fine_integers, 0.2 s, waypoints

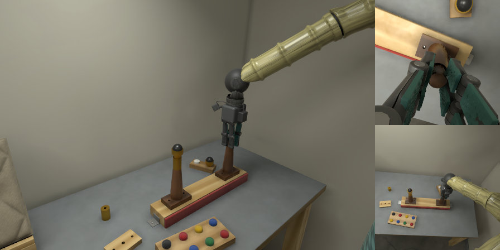R 681 -372 187, 1 -1 -100, 3 -100 1, 19. Camera 187 347 581, 66 -65 -36, -69 -72 3
68105,-37220,18716,31349,455,175,1877

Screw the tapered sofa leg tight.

68110,-37165,18682,30600,-6738,143,1626
